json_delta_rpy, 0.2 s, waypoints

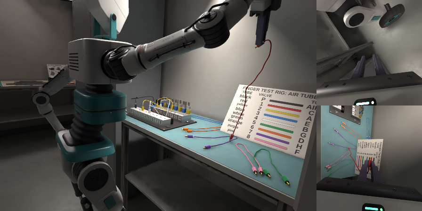R 540 -459 1321, 51 24 -82, 85 2 53, 12. L 63 372 513, 49 -19 -85, -77 36 -52, 30. Base. Camera -250 -860 1207, 58 78 -21, 81 -59 5

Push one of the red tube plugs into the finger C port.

{"right": {"position": {"x": 2.3, "y": -0.9, "z": 52.8}, "rotation": {"roll": -5.2, "pitch": -6.1, "yaw": -2.2}, "grip": 0.00}, "left": {"position": {"x": 0.0, "y": 0.2, "z": -0.1}}}
